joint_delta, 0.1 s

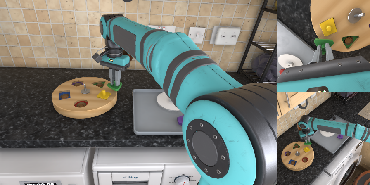R joints -20 10 84 0 85 50, 723 237 88, 0 0 -100, 50 87 0, 13. Camera 49 201 476, 83 -8 -55, -7 -100 5

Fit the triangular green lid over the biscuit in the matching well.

R478555428502517465494
